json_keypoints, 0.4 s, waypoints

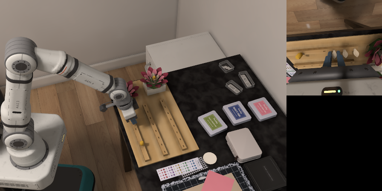R 498 142 47, 22 10 -97, -40 92 0, 16. Base. Camera 642 -741 1258, -7 64 -76, 100 9 -2
{"arm": {"points": [472.1, 129.7, 163.1, 505.3, 125.2, 46.5, 490.9, 158.3, 46.7]}, "base": [0.0, 0.0, 0.000]}

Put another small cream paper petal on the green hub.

{"arm": {"points": [471.9, 132.7, 181.8, 503.8, 129.8, 64.9, 489.5, 159.9, 65.0]}, "base": [-0.2, 0.1, 0.000]}
